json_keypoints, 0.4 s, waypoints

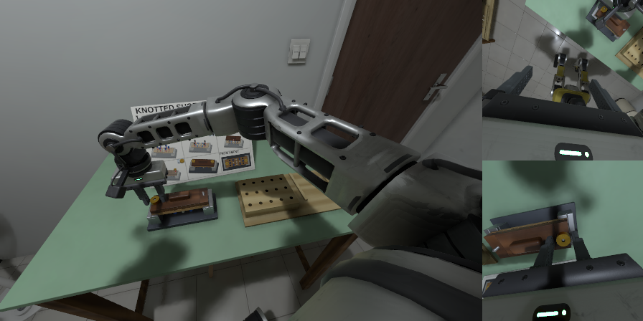R 497 21 87, 0 0 -100, 29 96 0, 34. L 304 156 407, 0 0 -100, 0 -100 0, 110. Base. Head -31 39. Camera 113 -44 472, 67 -40 -63, -52 -86 0
{"right": {"points": [496.7, 20.3, 207.2, 489.0, -5.4, 87.2, 504.8, 46.5, 87.3]}, "left": {"points": [303.5, 156.2, 526.9, 303.8, 91.3, 406.9, 303.6, 221.3, 407.0]}, "base": [0.0, 0.0, 0.000], "head": [-0.541, 0.681]}

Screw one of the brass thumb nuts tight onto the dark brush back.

{"right": {"points": [496.7, 20.6, 207.1, 495.2, 10.8, 87.1, 498.6, 30.8, 87.2]}, "base": [-0.2, 0.0, 0.000]}
